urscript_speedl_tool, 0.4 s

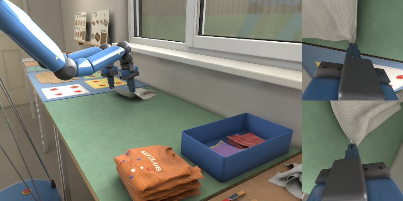R -101 353 1239, 16 98 10, 84 -19 51, 2. L -239 384 1416, 9 99 6, -87 11 -49, 3. Base. Camera 1209, 0 32 95, 100 0 0

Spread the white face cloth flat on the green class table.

speedl(in_tool([0.007, 0.005, -0.050, -0.16, 0.01, -0.02]), a=5) # right
rq_move(250) # right
speedl(in_tool([-0.008, -0.015, -0.081, 0.21, -0.01, -0.06]), a=5) # left
rq_move(244) # left
set_base([0.000, 0.000, 0.000])
